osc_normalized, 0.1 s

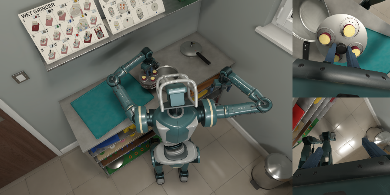R 276 -367 194, 0 0 -100, 0 -100 0, 110. L 464 134 255, -1 -1 -100, -66 75 0, 28. Base. Camera -614 140 1498, 57 2 -82, -7 -100 -7

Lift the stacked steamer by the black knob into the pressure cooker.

[0.000, 0.000, 0.000, 0.000, 0.000, 0.000, -1.00, 0.024, -0.088, 0.038, -0.001, 0.000, 0.103, 0.99, 0.000, 0.000, 0.000]
